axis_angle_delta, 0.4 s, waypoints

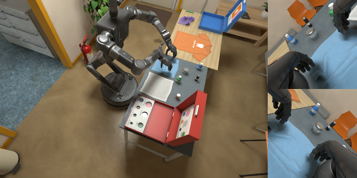R 514 62 822, 1 1 -100, 97 25 1, 56, tips 15 9 125, 21 81 127, 4 81 126, -14 85 123, -28 91 109. L 511 235 822, 1 0 -100, -97 23 -1, 60, tips 14 -8 124, 23 -84 127, 4 -81 126, -12 -84 122, -28 -84 111. Base. Camera 568 -952 1949, -18 49 -85, 92 40 3

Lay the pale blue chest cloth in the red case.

right position: 0.0 0.0 -0.2; rotation: -0.46 -0.21 -0.87 0.8; gripper: 6.6; thumb: 0.0 -0.3 0.0; index: 0.0 0.7 -0.1; middle: 0.0 0.6 -0.1; ring: 0.1 0.1 -0.1; little: 0.0 0.0 0.0
left position: 0.0 0.0 -0.2; gripper: 6.5; thumb: 0.1 0.1 0.0; index: -0.2 -0.3 -0.1; middle: 0.0 -0.6 -0.1; ring: 0.0 -0.4 0.0; little: 0.1 -0.6 -0.2
base: 0.0 0.0 0.0
